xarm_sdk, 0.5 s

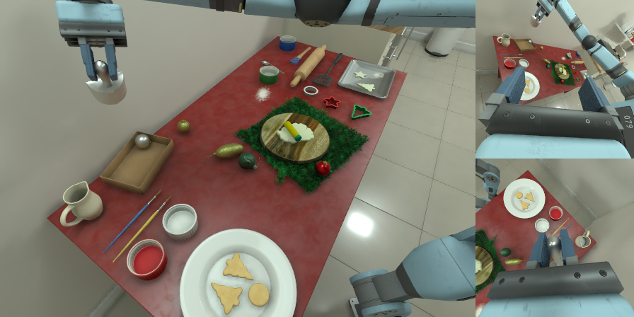R 785 -503 420, 2 69 -72, 97 16 17, 22. L 564 48 596, 16 -95 -27, -89 -26 38, 94. Camera 629 -70 657, -12 -63 -77, -98 19 0
right.set_servo_cartesian([785.0, -502.6, 420.0, 166.4, -41.9, 108.5])
right.set_gripper_position(197)
left.set_servo_cartesian([564.2, 47.6, 595.8, 125.4, -62.0, -22.6])
left.set_gripper_position(850)

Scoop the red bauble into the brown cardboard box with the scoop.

right.set_servo_cartesian([756.3, -489.5, 406.5, 166.0, -40.7, 108.0])
right.set_gripper_position(3)
left.set_servo_cartesian([564.0, 47.7, 597.0, 125.4, -62.0, -22.6])
